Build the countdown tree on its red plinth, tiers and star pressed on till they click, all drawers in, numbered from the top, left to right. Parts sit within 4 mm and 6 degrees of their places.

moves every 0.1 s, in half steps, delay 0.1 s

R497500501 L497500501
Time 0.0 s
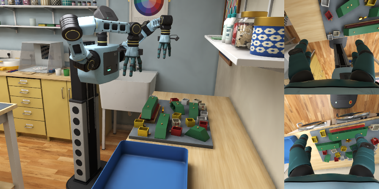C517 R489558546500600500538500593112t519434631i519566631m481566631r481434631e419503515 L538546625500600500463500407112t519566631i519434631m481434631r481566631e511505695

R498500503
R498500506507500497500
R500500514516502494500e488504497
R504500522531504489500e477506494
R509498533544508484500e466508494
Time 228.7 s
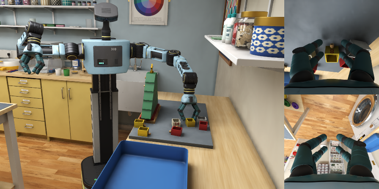C517 R363556528500591458600500501022t518481631i519520631m481519631r481481631e320542604 L568621540501598478600500506044t519531631i519470631m481470631r481530631e554550626

hold
Lm500507500r500491500
Lm500510500r500490500
hold
Lm500512500r500490500
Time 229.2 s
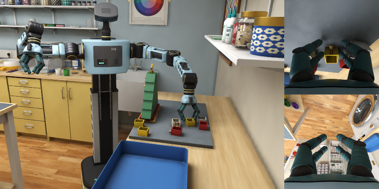C517 R363556528500591458600500501022t518481631i519520631m481519631r481481631e320542604 L568622540501598478600500506045t519531631i519470631m481473631r481526631e553550626

Lm500513499r500487499
hold
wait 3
L501492503
L501480503
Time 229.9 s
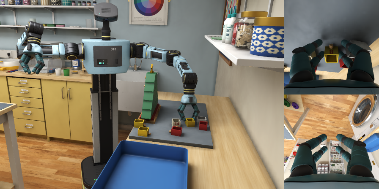C517 R363556528500591458600500501022t518481631i519520631m481519631r481481631e320542604 L568621540501597478600500507045t519531631i519470631m481474633r481525633e554550626

L497460501
L491440499500498500500
L475424491500494500500
L456412480500488500500
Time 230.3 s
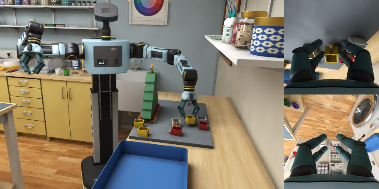C517 R363556528500591458600500501022t518481631i519520631m481519631r481481631e320542604 L567615540501597478600500507045t519531631i519470631m481474633r481525633e554548627

Re501500498 L430410465502482501500e478458468
L407410455502476501500
L389414450502472501500
L378416452503470499500
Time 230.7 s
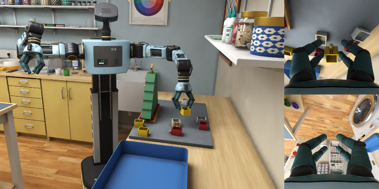C517 R363556528500591458600500501022t518481631i519520631m481519631r481481631e320542604 L556601534503598478599500517045t519531631i519470631m481474633r481525633e552542624

L369422458500468500500
L364426467500466500500e442460449
L359436480497464501500e447460457
L355444494497464498500e448460463
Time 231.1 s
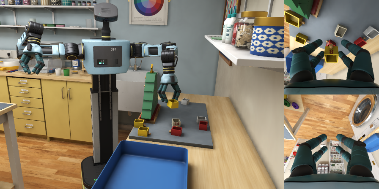C517 R363556528500591458600500501022t518481631i519520631m481519631r481481631e320542604 L535589527507598480594500535045t519531631i519470631m481474633r481525633e544536615

L351456511495462497500e454466472
L350466527492462497500e457468474
L354480546492460497500
L361494564491460496500
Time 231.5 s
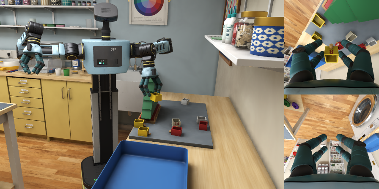C517 R363556528500591458600500501022t518481631i519520631m481519631r481481631e320542604 L512582528514597479584499554045t519531631i519470631m481474633r481525633e537530610

L376508585492460494500
L391522603492460494500
L411536619493460493500e488486497
L431548629493460493500e494492498
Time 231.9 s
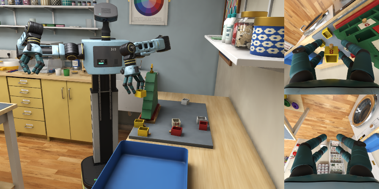C517 R363556528500591458600500501022t518481631i519520631m481519631r481481631e320542603 L491583541522595478570500571045t519531631i519470631m481474633r481525633e533526608

L455558639494460491500e497494501
L475562642496460492500
L496566639496462492500
L513568631497466493500
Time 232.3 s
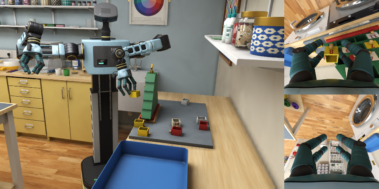C517 R363556528501591458600500501022t518481631i519520631m481519631r481481631e320542603 L484592562532593479553501585045t519531631i519470631m481474633r481525633e533525609

L527562612497470493500
L533550587499476494500
L532532557501484496500
L528518531
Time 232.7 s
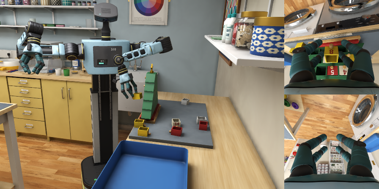C517 R363556528501591458600500501022t518481631i519520631m481519631r481481631e320542603 L487601579538591482539501592045t519531631i519470631m481474633r481525633e536528610

L517508514
hold
hold
hold
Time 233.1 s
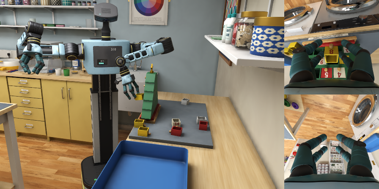C517 R363556528500591458600500501022t518481631i519520631m481519631r481481631e320542603 L490603582539591484537500593045t519531631i519470631m481474633r481525633e538529611

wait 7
L503500502
hold
hold
hold
hold
L509498501500502500500
L517498499501504498500
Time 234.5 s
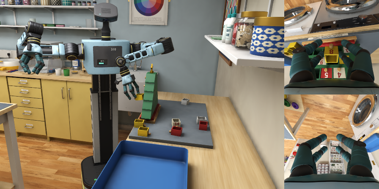C517 R363556528500591458600500501022t518481631i519520631m481519631r481481631e320542603 L490603582539591484537500593045t519531631i519470631m481474633r481525633e538529611

L523498498
L523500498
L520498499
L516500498
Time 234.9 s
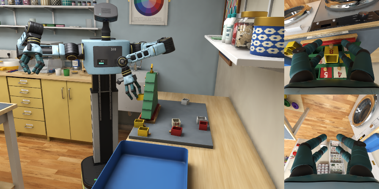C517 R363556528500591458600500501022t518481631i519520631m481519631r481481631e320542603 L493603581540590484539499592045t519531631i519470631m481474633r481525633e540529613

L512502503
L510506507
L510504507501498503500e509496508
L512498501500494507500
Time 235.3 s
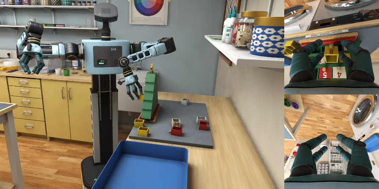C517 R363556528501591458600500501022t518481631i519520631m481519631r481481631e320542603 L495603581540590484539499592045t519531631i519470631m481474633r481525633e542529614

L514490493504488515500
L521486487507482522500
L524484485508480524500
L529486486506480523500
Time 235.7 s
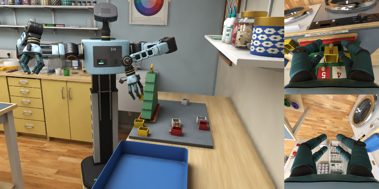C517 R363556528501591458600500501022t518481631i519520631m481519631r481481631e320542603 L497602580533594489533500595045t519531631i519470631m481474633r481525633e545529617

L531488487504484519500
L531492489504488515500
L523494494502492508500
hold
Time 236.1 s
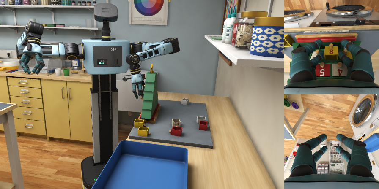C517 R363556528501591458600500501022t518481631i519520631m481519631r481481631e320542603 L502600577523597494524500597045t519531631i519470631m481474633r481525633e550530623

hold
hold
hold
hold
Lm500506499r500494499
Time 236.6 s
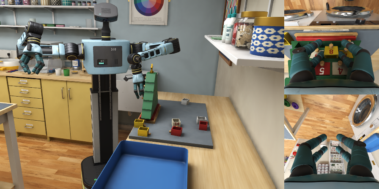C517 R363556528500591458600500501022t518481631i519520631m481519631r481481631e320542603 L502600577523597494523500597045t519531631i519470631m481474633r481525633e551530624

Lm500501500r500501500
Lt500502500i500498500m500498500r500502500
Lt500505500i500495500m500496499r500504499
Lm500490498r500509498
Lt500501500i500498500m500492498r500509498
Lm500496498r500505498
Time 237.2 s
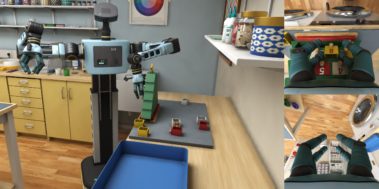C517 R363556528500591458600500501022t518481631i519520631m481519631r481481631e320542603 L502600577523597494523500597051t519534631i519467631m481470633r481529633e551530624

Li500501500m500500499r500501499
L495500504
L485500504m500501500r500499500
L471502512m500501500
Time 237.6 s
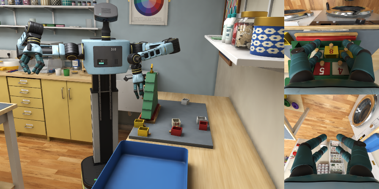C517 R363556528500591458600500501022t518481631i519520631m481519631r481481631e320542603 L502600577523597494523500597051t519534631i519466631m481466631r481534631e551530624

L459504518
L460512531498498499500m500501500
L473524544498498496500
L492528548499496494500
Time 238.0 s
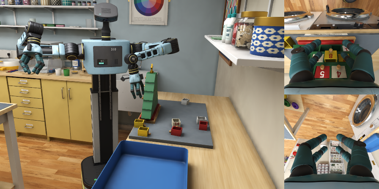C517 R363556528500591458600500501022t518481631i519520631m481519631r481481631e320542603 L497601579523597494523500597051t519534631i519467631m481466631r481534631e548530621

L510528543499496494500e504502505
L523518527e510498514
L530508513e516498520
L532502502
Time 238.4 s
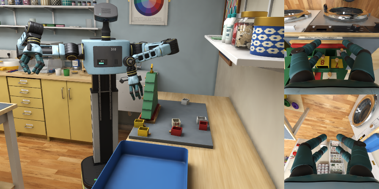C517 R363556528500591458600500501022t518481631i519520631m481519631r481481631e320542603 L497605586526596494521501598051t519534631i519467631m481466631r481534631e548531621

L530498498
L526500498
L518498498
L512500501
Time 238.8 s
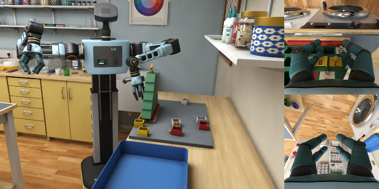C517 R363556528500591458600500501022t518481631i519520631m481519631r481481631e320542603 L501605585526596494521501598051t519534631i519467631m481466631r481534631e551531624

hold
L503500502
hold
hold
L494500506m500501500
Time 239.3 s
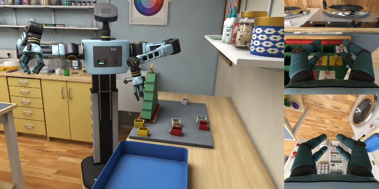C517 R363556528501591458600500501022t518481631i519520631m481519631r481481631e320542603 L503605585526596494521500598051t519534631i519467631m481466631r481534631e552531625

L481500507
L456500512
L433498518
L411498522
